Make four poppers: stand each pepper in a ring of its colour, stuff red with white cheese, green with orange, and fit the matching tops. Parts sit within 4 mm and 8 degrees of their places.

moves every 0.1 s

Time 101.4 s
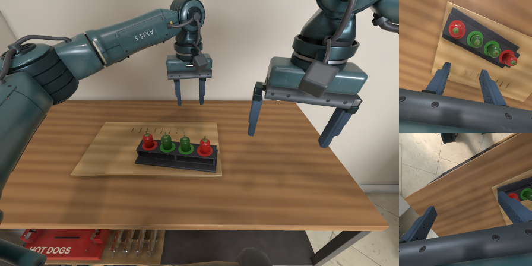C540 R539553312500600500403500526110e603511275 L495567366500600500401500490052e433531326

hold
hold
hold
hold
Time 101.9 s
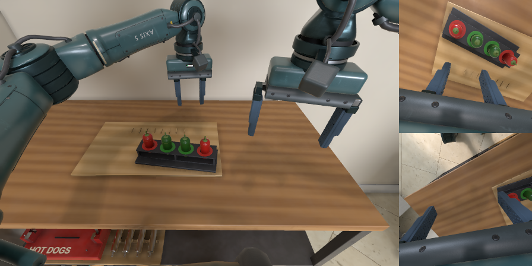C540 R539553312500600500403500526110e603511275 L495567366500600500401500490052e433531326

done
